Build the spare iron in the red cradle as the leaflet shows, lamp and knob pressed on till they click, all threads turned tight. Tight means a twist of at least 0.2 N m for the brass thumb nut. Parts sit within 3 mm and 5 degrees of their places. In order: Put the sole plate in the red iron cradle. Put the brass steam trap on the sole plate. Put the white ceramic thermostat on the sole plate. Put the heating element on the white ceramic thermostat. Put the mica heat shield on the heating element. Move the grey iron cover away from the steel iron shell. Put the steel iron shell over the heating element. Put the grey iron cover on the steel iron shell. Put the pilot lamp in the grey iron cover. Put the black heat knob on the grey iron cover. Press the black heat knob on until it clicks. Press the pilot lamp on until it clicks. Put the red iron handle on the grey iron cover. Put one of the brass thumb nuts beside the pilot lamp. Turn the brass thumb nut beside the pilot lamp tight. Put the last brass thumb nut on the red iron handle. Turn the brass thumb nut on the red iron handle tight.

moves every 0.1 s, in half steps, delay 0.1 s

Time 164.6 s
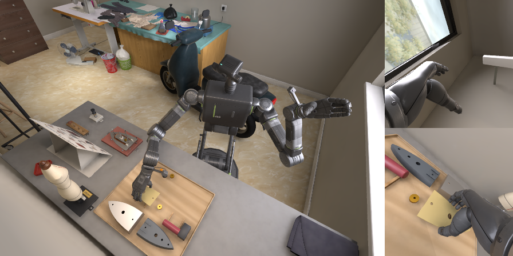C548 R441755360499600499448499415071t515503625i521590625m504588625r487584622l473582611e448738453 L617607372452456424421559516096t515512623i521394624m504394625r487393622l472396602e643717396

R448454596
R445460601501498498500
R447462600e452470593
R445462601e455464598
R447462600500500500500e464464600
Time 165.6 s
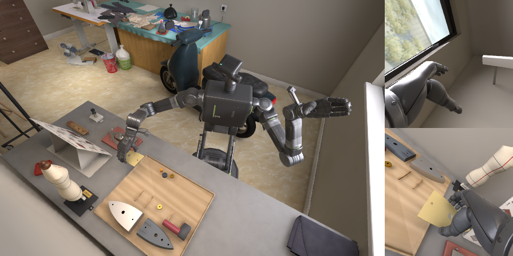C548 R415736408500600499448499414071t514503625i521590625m504589625r488583622l473582611e430726496 L617607372452456424421559516096t515512623i521394624m504394625r487393622l472396602e643717396

R447462600e518522541
R447464600502498501500
R447464600
R447464600502500499500t501518499r500499500l499504498
R445464601
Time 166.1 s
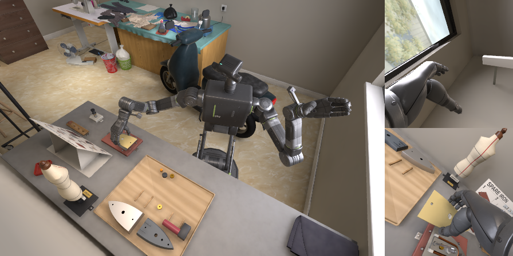C548 R401727432500600499449499414071t514503625i521590625m504589625r488583622l473582611e434731506 L617607372452456424421559516096t515512623i521394624m504394625r487393622l472396602e643718396

R445468601e503490532
R447482598e503482547
R452498593e508488550
R467522566t502518500l499503498
R481536537
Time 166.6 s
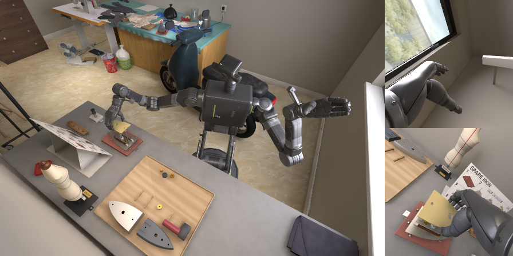C548 R388723456500600499449500414071t514503624i521590625m504589625r488583622l473583611e435729514 L617607373452456424421559516096t515512623i521394624m504394625r487393622l472396602e643718396

R493530512
hold
hold
hold
hold
hold
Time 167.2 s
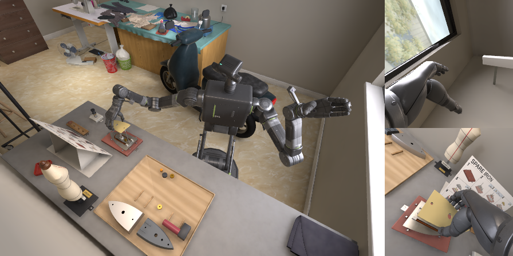C548 R386727459500600500449500414071t515503624i521590625m504589625r488583622l473582611e438732516 L617607372452456424421559516096t515512623i521394624m504394625r487393622l472396602e643718396

hold
R503496497500498500500
hold
R503498497
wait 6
R503496497502502506500
R503496497505502511500
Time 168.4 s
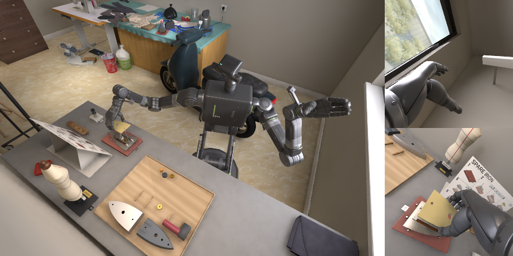C548 R387728458500600500450500414071t515503624i521590625m504589625r488583622l473583611e438732516 L617607372452456424421559516096t515512623i521394624m504394625r487393622l472396602e643718396

R503496497506502515500
R503496497506500513500
hold
R504498499
hold
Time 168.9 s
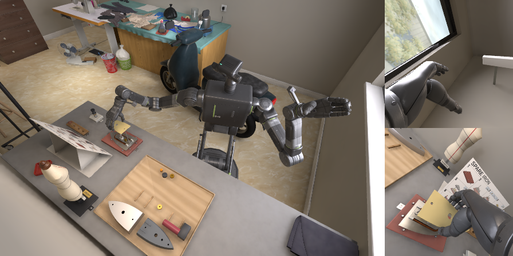C548 R387727458491600504449499414071t515503624i521590625m504588625r488583622l473583611e439733517 L617607372452456424421559516096t515512623i521394624m504394625r487393622l472396602e643718396

hold
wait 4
R502500499
R500504500
R500508500
R500510500
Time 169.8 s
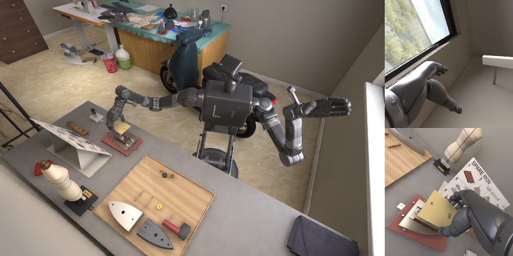C548 R387728458492600503449499414071t515503624i521590625m504588625r488583622l473583611e439733517 L617607372452456424421559516096t515512623i521394624m504394625r487393622l472396602e643718396

R502510499m501495500r499499500l500503498
R502510499
R502510499
hold
hold
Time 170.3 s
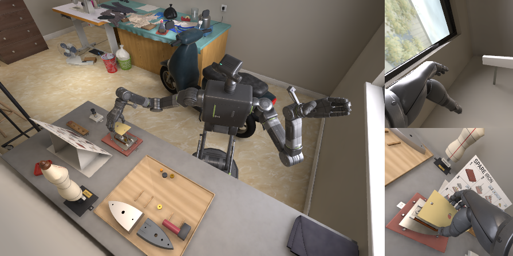C548 R386731458492600503449499414071t515503624i521590625m505589626r487583622l474583611e440735518 L617607372452456424421559516096t515512623i521394624m504394625r487393622l472396602e643718396

hold
R503516497
R503534497
R502548499502500499500
R502546499
R502544499
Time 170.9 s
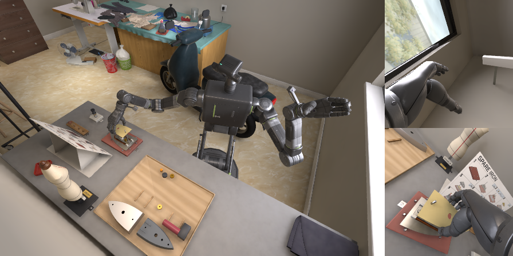C548 R387737458492600504449499414071t515503624i521590625m505589626r487583622l474583611e443738519 L617607372452456424421559516096t515512623i521394624m504394625r487393622l472396602e643718396

R504538499
R502524499
R502508499501500502500
hold
hold
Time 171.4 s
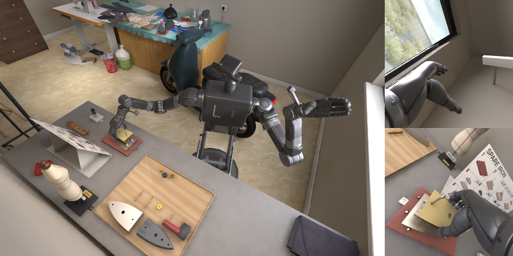C548 R387745458492600504449499414071t515503624i521590625m505589626r487583622l474583611e446742520 L617607373452456424421559516096t515512623i521394624m504394625r487393622l472396602e643718396

hold
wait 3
R502500499
R502504499
R502508499
R502510499
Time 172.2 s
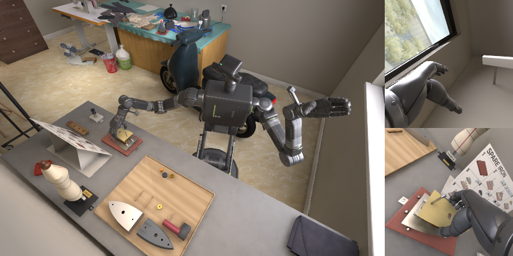C548 R387746458491600504449499414071t515503624i521590625m505589626r487583622l474583611e447742520 L617607373452456424421559516096t515512623i521394624m504394625r487393622l472396602e643718396

R502510499
R502510499
R501510498
R501510498
R502508499
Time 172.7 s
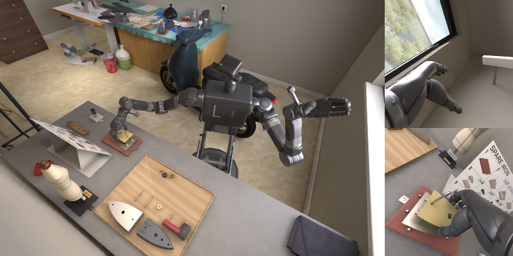C548 R386749458491600504449499414071t515503624i521590625m505589626r487583622l474583611e448744520 L617607373452456424421559516096t515512623i521394624m504394625r487393622l472396602e643718396

R502508499
R502510499
R502510499
R502510499t500518500m500495499r501500500
R502510499
